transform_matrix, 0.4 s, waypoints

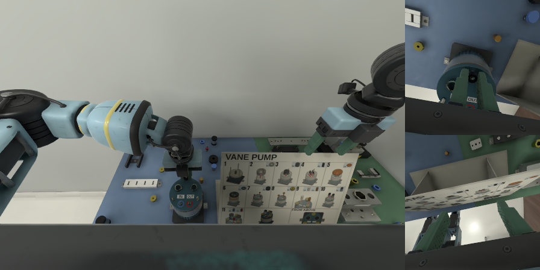R 333 -325 320, -1 0 -100, 1 -100 0, 76. L 343 57 159, 0 -1 -100, 3 -100 1, 14. Base. Head 0 46. Camera 95 0 622, 70 0 -72, 0 -100 0
right matrix: 1.000 0.005 -0.005 0.333 0.005 -1.000 0.005 -0.325 -0.005 -0.005 -1.000 0.320; gripper: 0.076
left matrix: 1.000 0.030 -0.003 0.343 0.030 -1.000 -0.010 0.057 -0.003 0.010 -1.000 0.159; gripper: 0.014
base: 0.000 0.000 0.000
head: 0.000 0.800

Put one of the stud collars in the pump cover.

left matrix: 1.000 0.030 -0.002 0.343 0.030 -1.000 -0.010 0.058 -0.003 0.009 -1.000 0.148; gripper: 0.000
